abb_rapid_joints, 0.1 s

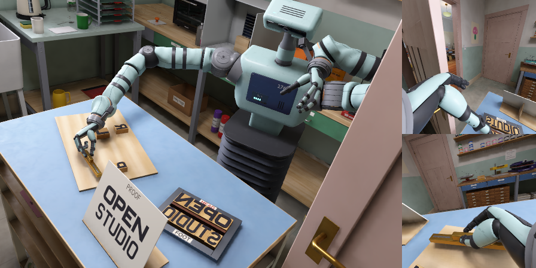R joints 58 80 -77 72 20 12 136, 629 -449 54, 46 70 -55, 83 -55 0, 1, tips 11 29 105, 13 49 106, 6 37 56. L joints 119 76 -64 130 -142 107 -78, 459 119 412, 52 -51 -69, -76 -64 -10, 81, tips 13 10 103, 18 -89 104, 3 -89 105. Torso joints 237. Base. Camera 1283 205 771, -78 -31 -55, -45 88 15
T_ROB_R: MoveAbsJ [57.8,80.2,-77.1,72.1,20.0,12.4,135.7], vmax, fine, tool0;
T_ROB_R: g_MoveTo 1.4;
T_ROB_R: Set_thumb [11.3,28.9,104.7];
T_ROB_R: Set_index [13.2,49.0,106.4];
T_ROB_R: Set_middle [5.6,36.8,55.9];
T_ROB_L: MoveAbsJ [119.3,75.7,-64.2,129.6,-142.4,106.9,-77.6], vmax, fine, tool0;
T_ROB_L: g_MoveTo 80.6;
T_ROB_L: Set_thumb [12.6,10.3,103.3];
T_ROB_L: Set_index [17.8,-89.0,104.3];
T_ROB_L: Set_middle [3.4,-89.5,105.3];
Set_torso [237.0];
Set_base [0.0,0.0,0.0];

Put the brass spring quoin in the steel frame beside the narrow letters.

T_ROB_R: MoveAbsJ [63.0,82.1,-80.2,78.1,21.0,6.9,139.6], vmax, fine, tool0;
T_ROB_R: g_MoveTo 0.0;
T_ROB_R: Set_thumb [14.4,39.9,101.2];
T_ROB_R: Set_index [15.1,37.5,101.9];
T_ROB_R: Set_middle [5.6,36.8,54.8];
T_ROB_L: MoveAbsJ [119.3,75.8,-64.2,129.7,-142.4,106.8,-77.5], vmax, fine, tool0;
Set_base [0.0,0.1,0.0];
